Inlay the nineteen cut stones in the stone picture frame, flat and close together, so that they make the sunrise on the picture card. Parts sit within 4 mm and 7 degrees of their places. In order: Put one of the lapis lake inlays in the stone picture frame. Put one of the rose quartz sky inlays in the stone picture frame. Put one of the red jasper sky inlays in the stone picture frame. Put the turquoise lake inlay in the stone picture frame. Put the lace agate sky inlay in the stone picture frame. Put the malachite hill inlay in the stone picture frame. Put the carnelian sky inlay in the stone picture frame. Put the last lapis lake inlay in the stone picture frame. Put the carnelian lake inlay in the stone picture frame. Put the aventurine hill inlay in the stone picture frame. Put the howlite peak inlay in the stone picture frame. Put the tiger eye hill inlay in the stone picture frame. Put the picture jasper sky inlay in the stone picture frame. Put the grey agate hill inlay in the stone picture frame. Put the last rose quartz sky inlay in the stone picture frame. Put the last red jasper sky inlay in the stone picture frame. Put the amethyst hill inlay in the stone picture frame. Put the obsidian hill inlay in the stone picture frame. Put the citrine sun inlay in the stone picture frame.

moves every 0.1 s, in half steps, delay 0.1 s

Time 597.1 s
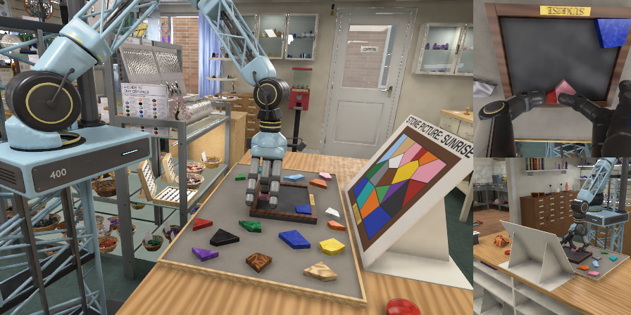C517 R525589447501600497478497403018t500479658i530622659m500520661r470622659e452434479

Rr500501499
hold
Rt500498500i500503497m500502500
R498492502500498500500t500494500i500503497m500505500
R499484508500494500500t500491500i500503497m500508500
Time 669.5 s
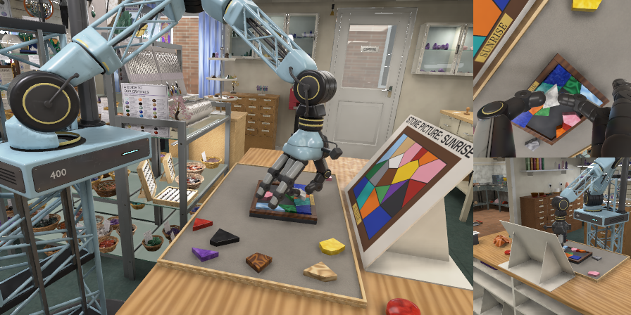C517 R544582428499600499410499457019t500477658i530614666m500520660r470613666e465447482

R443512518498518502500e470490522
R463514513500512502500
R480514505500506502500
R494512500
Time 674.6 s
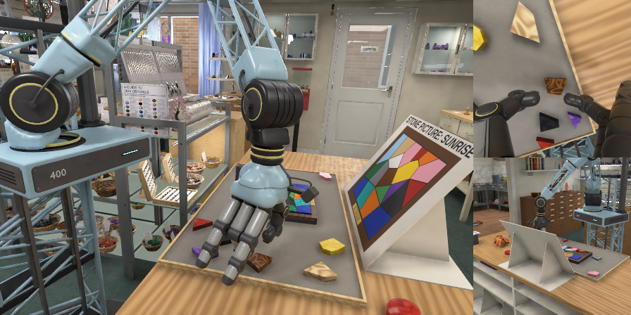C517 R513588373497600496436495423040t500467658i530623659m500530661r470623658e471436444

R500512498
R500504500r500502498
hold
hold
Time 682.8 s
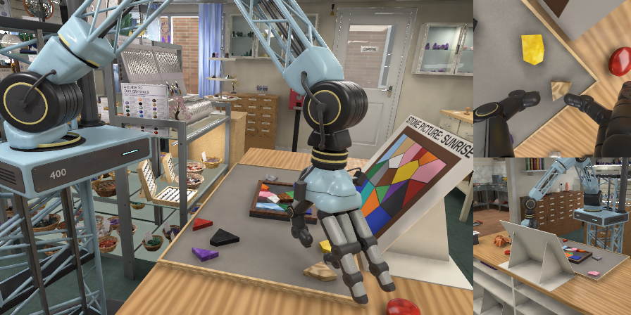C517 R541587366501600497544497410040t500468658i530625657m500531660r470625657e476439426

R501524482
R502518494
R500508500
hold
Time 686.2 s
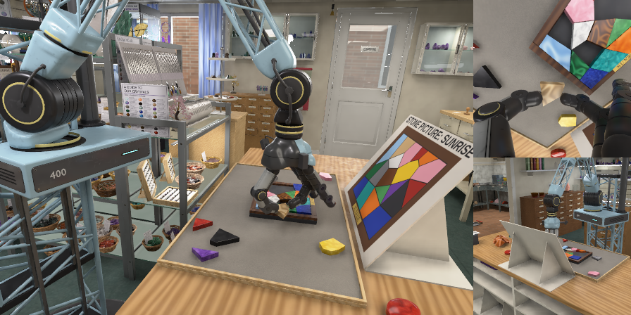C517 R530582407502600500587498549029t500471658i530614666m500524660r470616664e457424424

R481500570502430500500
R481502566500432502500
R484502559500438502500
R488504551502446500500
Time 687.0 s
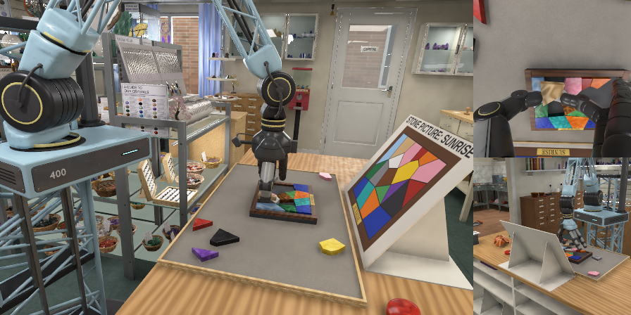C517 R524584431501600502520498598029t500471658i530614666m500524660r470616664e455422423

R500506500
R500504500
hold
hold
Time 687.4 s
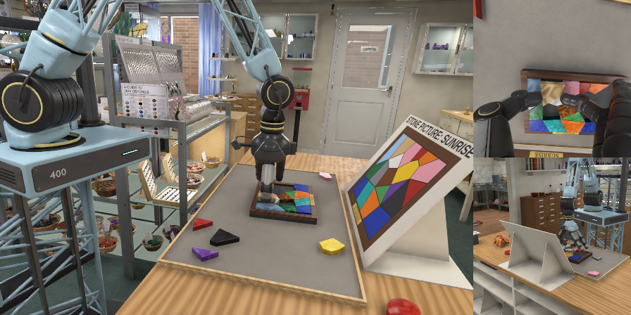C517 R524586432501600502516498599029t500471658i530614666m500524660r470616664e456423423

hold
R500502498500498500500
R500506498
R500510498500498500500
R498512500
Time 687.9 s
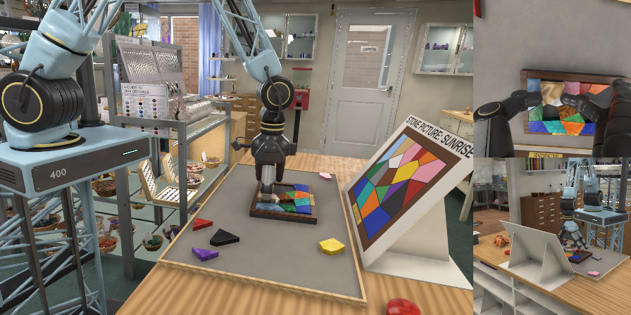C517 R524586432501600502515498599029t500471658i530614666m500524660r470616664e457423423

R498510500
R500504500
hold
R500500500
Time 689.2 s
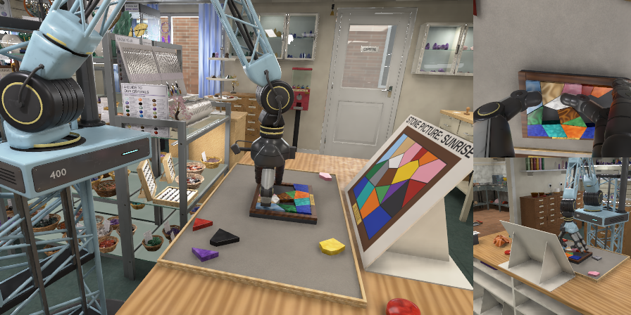C517 R524589432500600502515498599031t500471658i530614666m500525660r470616664e458424423

Rt500499500i500508494r500506495
Ri500508493r500506495
Ri500506495
Rr500503497
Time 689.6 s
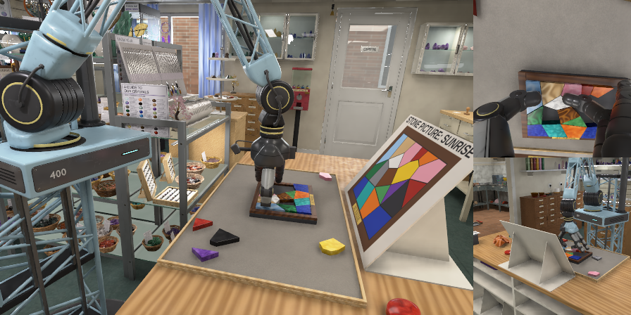C517 R524589432500600502515498599035t500469658i530621660m500528660r470621660e458424423

Ri500502498r500502498
Rr500502498
Rr500504496
hold
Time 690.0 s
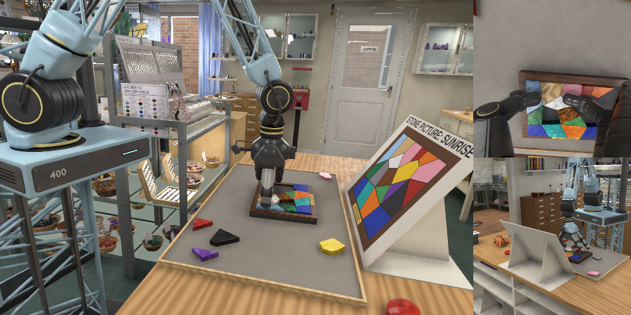C517 R524589432500600502515498599036t500469658i530624658m500528660r470622660e458424423

hold
R500492502500498500500
R503484510500492500500
R504484526500478500500
R507488544500466500500e499500512
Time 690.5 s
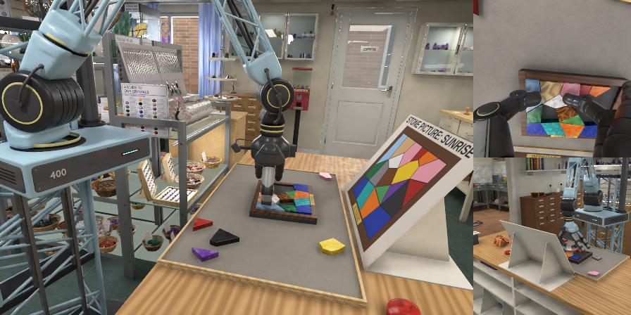C517 R524587433501600502512498599036t500469658i530624657m500528660r470622659e457423423

R510492561500452500500e505504514
R511494573500440500500e513508513
R512498579502436500500e519512513
R514500583502434500500e521516513
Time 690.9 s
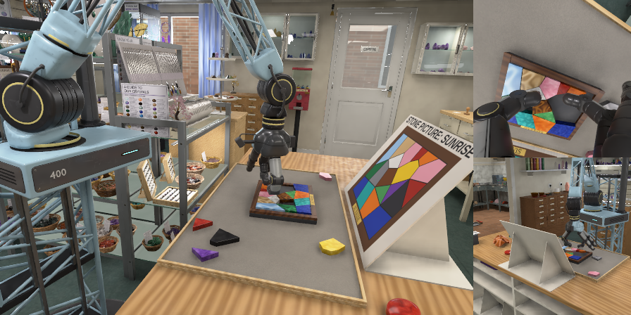C517 R526585445500600502478498598036t500469658i530624657m500528660r470622659e458424426

R512500583500434500500
R512500583500434500500
R514502583500434500500
R514506577500438500500
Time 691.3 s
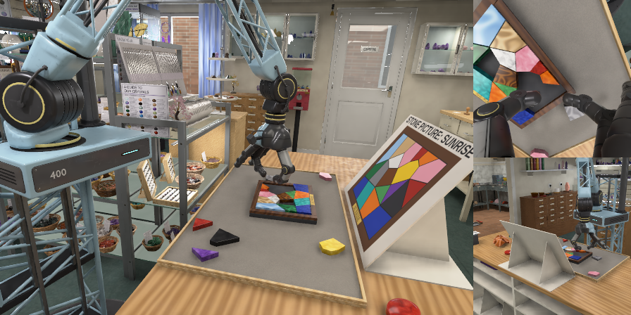C517 R529585463499600502434498575036t500469658i530624657m500528660r470622659e463428429

R511510567502446500500
R508512556502456500500
R507518540500468500500
R504524526500480500500
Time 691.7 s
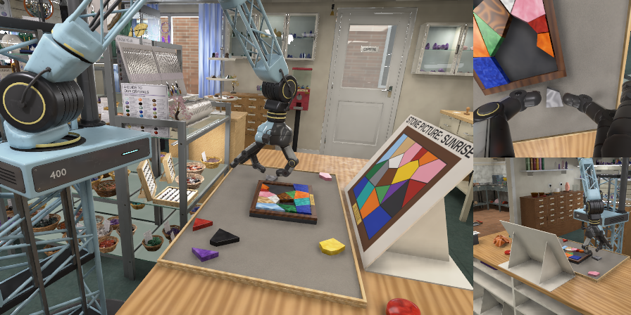C517 R532587477498600501409497542036t500469658i530624657m500528660r470622659e469433431

R501520510
R498512502
R500506498
R500502500
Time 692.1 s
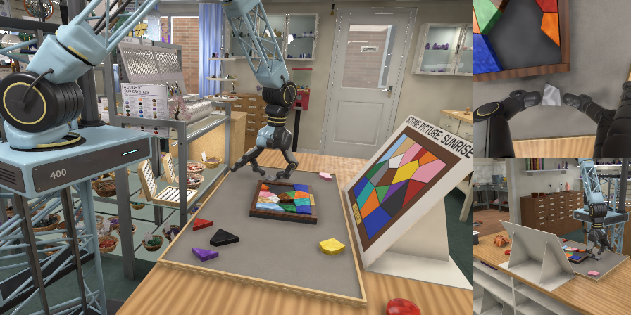C517 R532591481497600500406497534036t500469658i530624657m500528660r470622659e472436433

hold
hold
R500506500t500502500m500498500r500503497
R500512500t500505500m500495500
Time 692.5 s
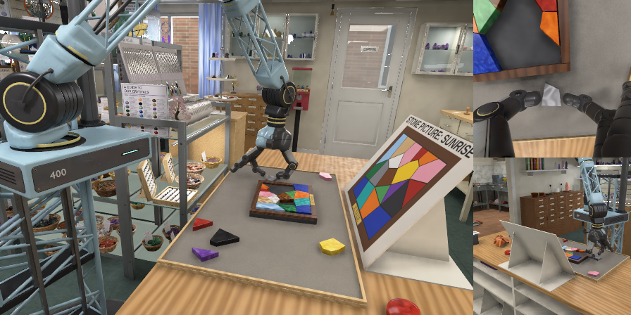C517 R532591481498600501406497534036t500469658i530624657m500528660r470622659e473436433

Rt500505500m500495500
R498502500t500504500m500495500r500503497
Rt500503500m500495500
Rt500499500m500499500
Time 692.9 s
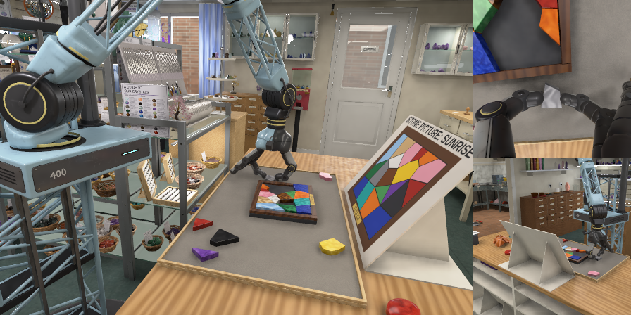C517 R532593481498600501406497534027t500474658i530624657m500524660r470621660e473437433

Rt500500499i500498502m500497498r500502498
Ri500494505r500500499
R500498500t500501499i500493506m500496499r500499500
R500490500t500502499i500493506m500497499
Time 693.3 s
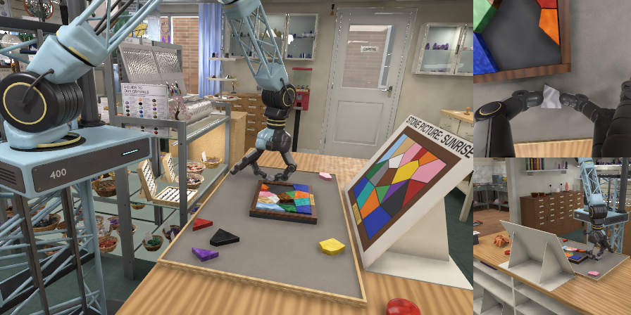C517 R532593481498600501406497534026t500473658i530622659m500522660r470619662e473437433

R500478496i500494504r500502498
R501464484500510500500i500496503
R502456468500524500500
R504462444500540500500
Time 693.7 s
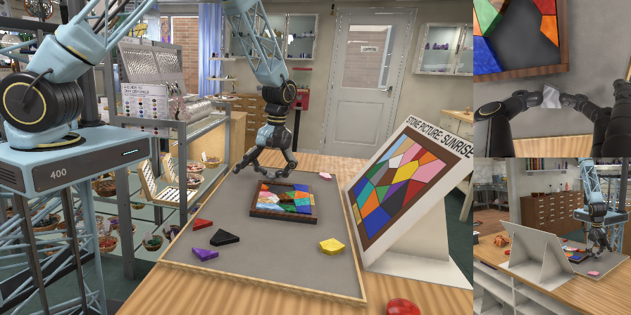C517 R532589480498600501407498537026t500473658i530614665m500522660r470614666e471435432

R506474423500554500500
R508486413500564500500
R506492411500566500500e477482486
R505496409500566500500e481484487
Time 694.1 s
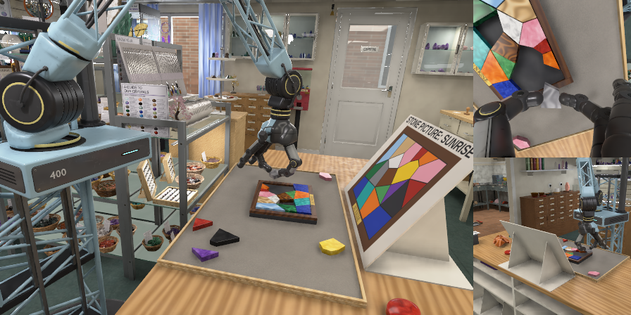C517 R533583465498600502427498568026t500473658i530614665m500522660r470614666e464429427

R507496409500566500500e485488485
R507500409500564502500e491492483
R508502415500560500500
R507502425498554500500
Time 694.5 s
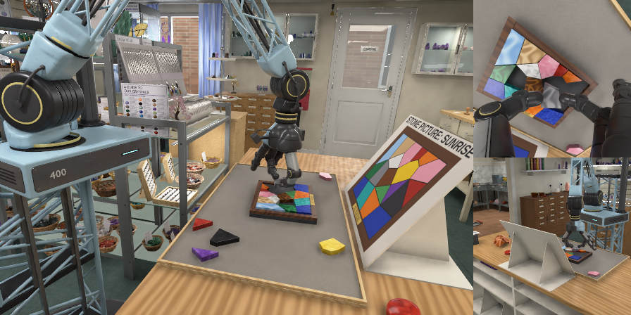C517 R534582446499600503468497595026t500473658i530614665m500522660r470614666e461426424

R503504438498546500500
R503510454498532500500
R502514468500522500500
R501512484500512500500
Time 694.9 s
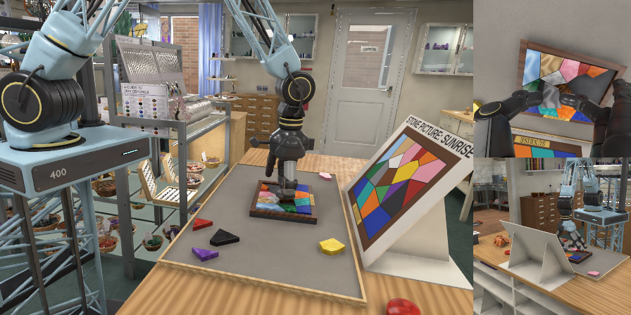C517 R535583432500600502502498600026t500473658i530614665m500522660r470613666e461426421

R502510494
hold
hold
hold
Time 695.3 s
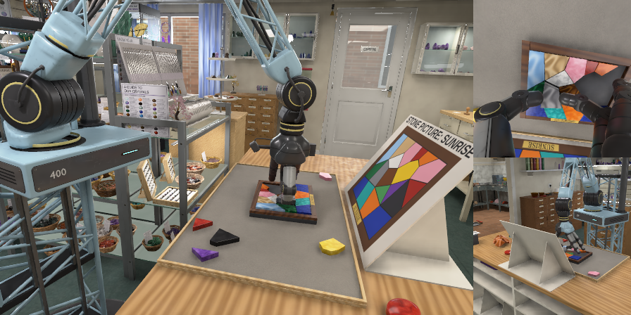C517 R536586430500600503507497600026t500473658i530614665m500522660r470613666e462427421

R498500502500500502500
R500502502500500504500
R500506500
R500508500
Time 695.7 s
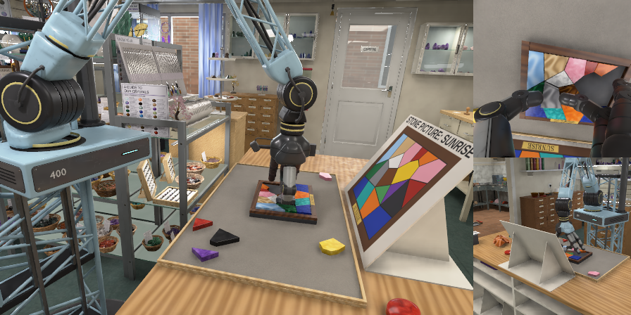C517 R536586430499600503507498600026t500473658i530614665m500522660r470613666e463428421

R498510500
R500510500
R500508500
hold
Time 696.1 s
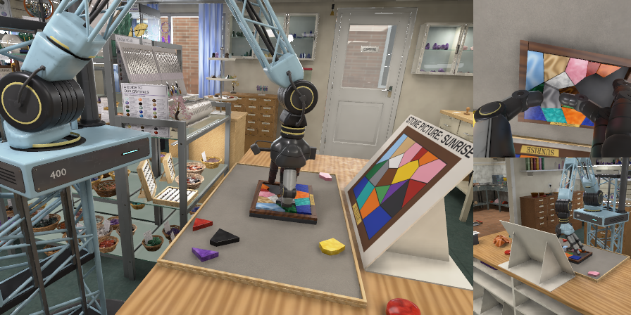C517 R536588430498600503507498600026t500473658i530614665m500522660r470613666e464429421

hold
hold
R500500498
hold
hold
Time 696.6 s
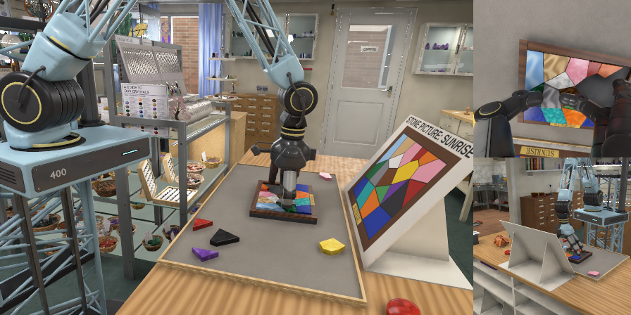C517 R536589430498600503507498600026t500473658i530614665m500522660r470613666e465429421

hold
Rt500501500m500499500r500502498
Rt500501500m500499500r500501500
Rt500499500m500501500
hold
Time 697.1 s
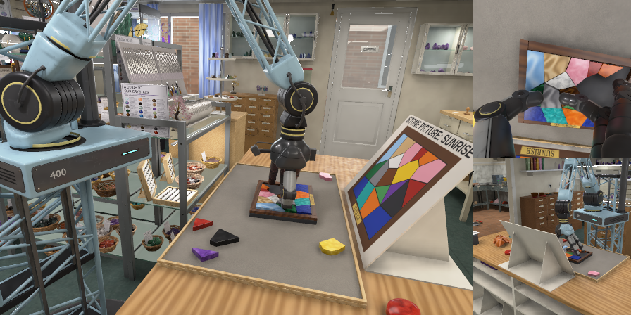C517 R536589430498600503507498600026t500473658i530614665m500522661r470612667e465429421

Rt500498500i500501499m500503500r500502499
Rt500497500i500506496m500504500r500506495
Rt500499500i500508494r500508494
Ri500507494r500508493
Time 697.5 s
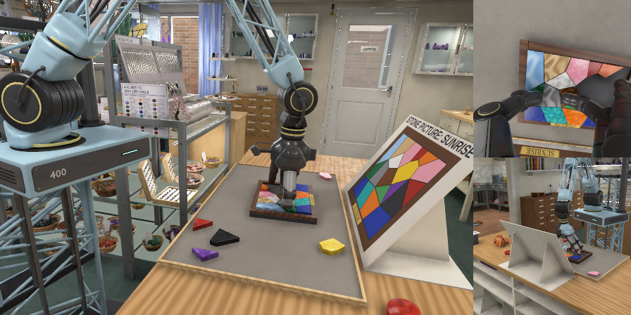C517 R536589430498600503507498600031t500471658i530618663m500525661r470617664e465429421

Ri500504496r500506495
Ri500503497
Rr500502498
hold
Ri500501499
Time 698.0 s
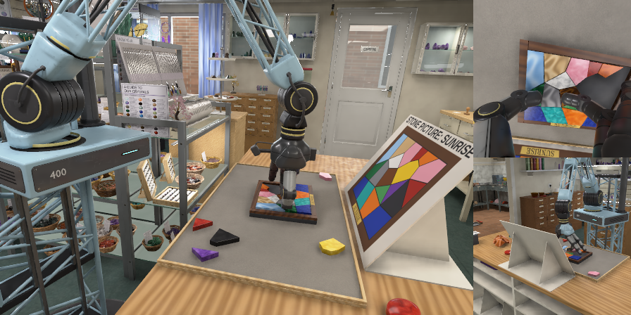C517 R536589430498600503507498600032t500471658i530624658m500526661r470624658e465429421

hold
hold
R502492506500498500500t500497500m500503500
R507486512500494500500t500496500m500504500
R520484531500482500500
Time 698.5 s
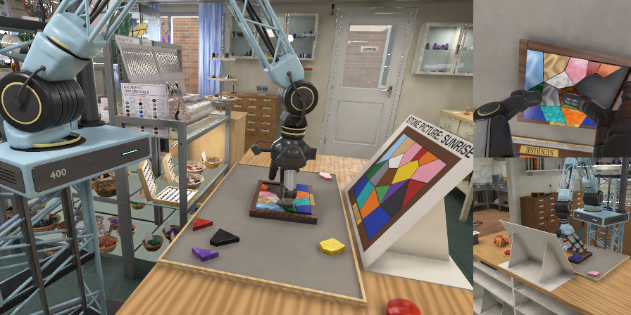C517 R536588431498600503506497600035t500470658i530624657m500528661r470624657e465429421

R534488550500468500500t500498500
R551492568500456500500
R558496582500448500500
R565498590500444498500e540536527
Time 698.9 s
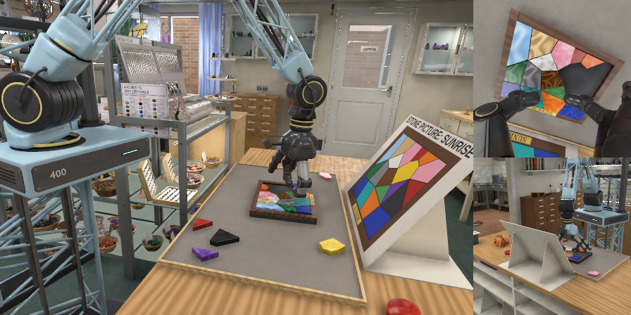C517 R545585442498600502480498598040t500467658i530624657m500530661r470624657e467432423

R567498593500442498500m500500499e542542529
R567498595502440498500e546546527
R567500591502440498500
R567502591502442498500
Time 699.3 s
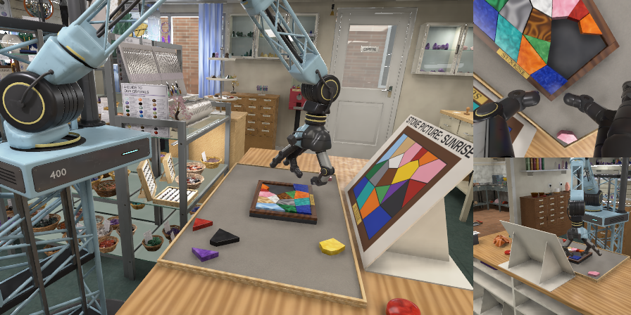C517 R559585462497600501440497580040t500467658i530624657m500530660r470624657e477441428

R565504594500442498500
R565504594502444498500
R561506590502446498500
R554508576502452498500
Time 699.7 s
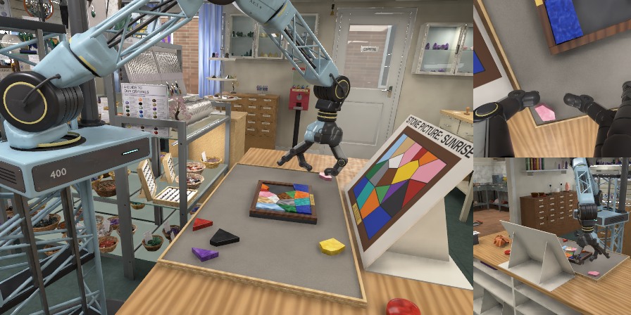C517 R573585482497600501412497547040t500467658i530624657m500530660r470624657e487454434

R545512563502460498500
R531518544500472498500
R518524527500482498500
R509520513
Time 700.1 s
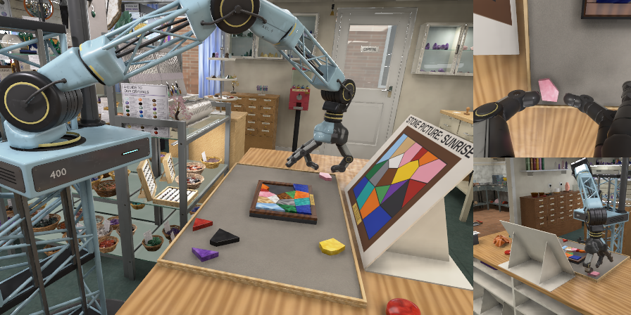C517 R582589494497600500403497522040t500467658i530624657m500530660r470624657e495467441

R502512504
hold
hold
hold
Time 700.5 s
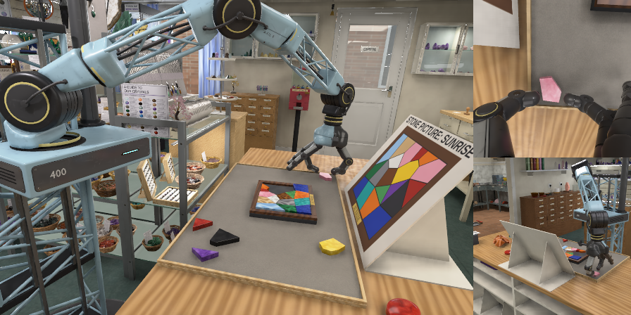C517 R583591495497600500402498520040t500467658i530624657m500530660r470624657e496470442

R500500498
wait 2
R500506500t500504500m500497500
R500512502t500506500m500495500
hold
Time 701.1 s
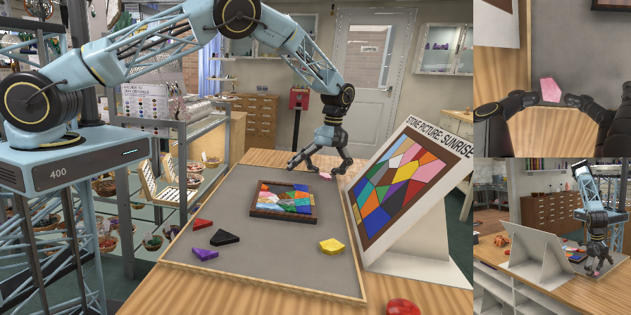C517 R583592495498600500402498520039t500468658i530624657m500530660r470624657e496470442

R500502500t500504500m500495500
Rt500503500m500495500
Rt500498500m500499500
Rt500499499i500497503m500498499r500497503
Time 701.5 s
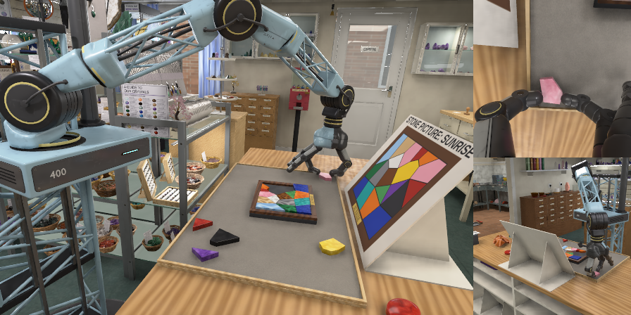C517 R583593495498600500402498520030t500472659i530624657m500525660r470624657e497471442

Ri500495504r500494505
Rt500502499i500494505m500497499r500493506
R500494500i500493506r500494505
R498484500r500495504
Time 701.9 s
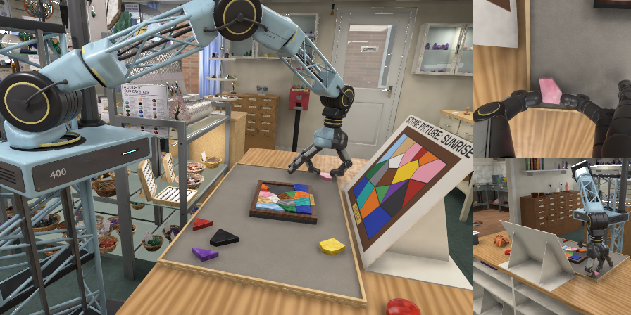C517 R583593495498600500402498520030t500471658i530619661m500524660r470619662e497471442

R489474493i500495504r500496503
R473466484i500497502
R452466469502496500500r500498501
R431474455502494500500i500499501
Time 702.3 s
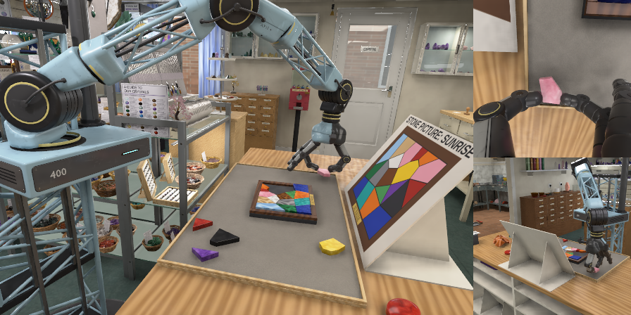C517 R579587493498600500402498520030t500471658i530614666m500524660r470614665e494466440

R416484444500492502500
R408490443500492502500
R406494443500492502500i500500499e447432464
R405496441500492502500
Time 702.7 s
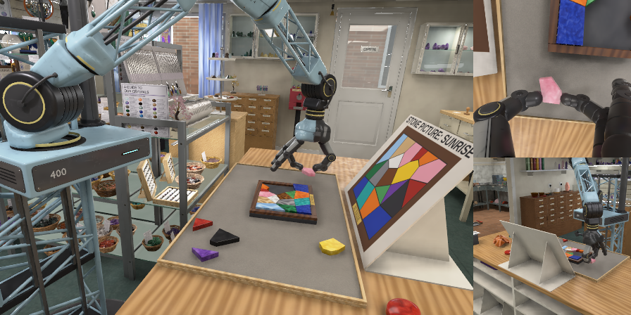C517 R561585482498600501401498514030t500471658i530613666m500524660r470613666e485450431

R408496443500492502500i500500499
R410498444500494502500
R416500450498494502500
R429502455498494502500
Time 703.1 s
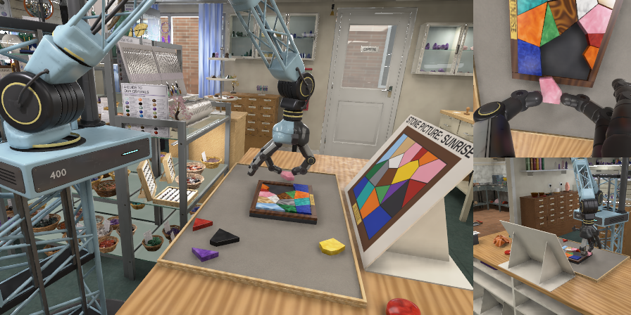C517 R541584470499600501400499509030t500471658i530613666m500524660r470613666e473437423

R445502464500496502500
R458504473500496502500
R473506484
R485506493
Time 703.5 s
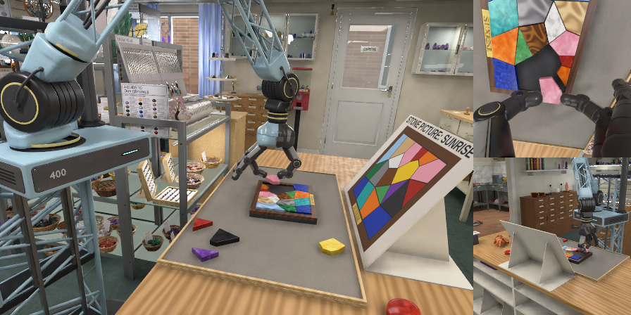C517 R530585463498600500400498506030t500471658i530613666m500524660r470613666e466431419

R496504496
hold
hold
hold
R500504502498500500500
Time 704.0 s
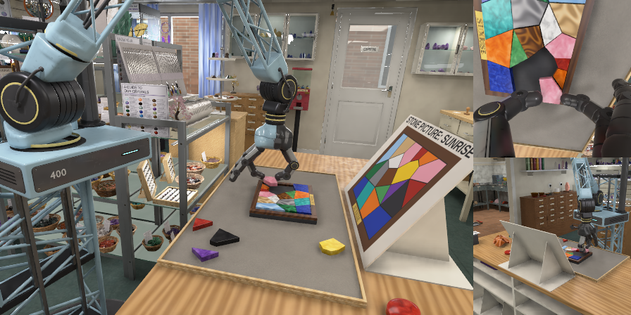C517 R529586462498600500400498506030t500471658i530613666m500524660r470613666e466431419

R500508502494500500500
R500510502
R498512500
R496510500
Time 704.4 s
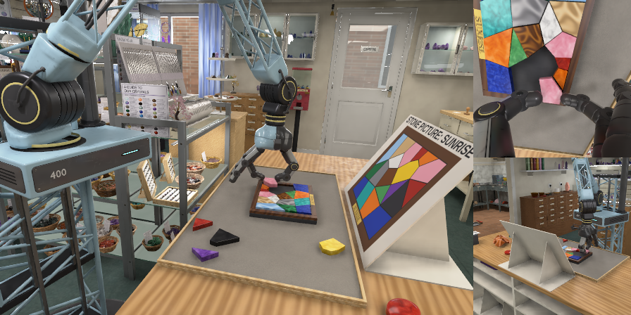C517 R529587463497600498400498506030t500471658i530613666m500524660r470613666e467432421

R496506502
R496502502
hold
R498500500
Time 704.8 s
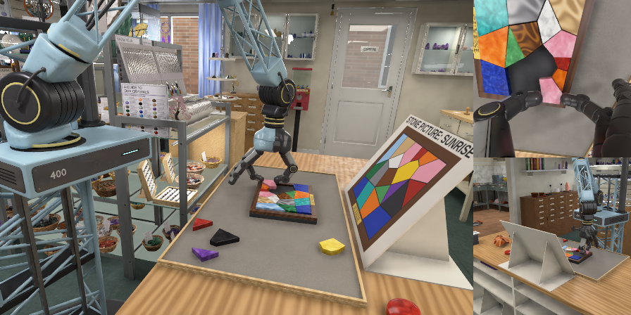C517 R528589463498600498400498506030t500471658i530613666m500524660r470613666e468432421

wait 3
Rt500501500m500498500
Rt500501500m500499500
Rt500499500m500501500
hold
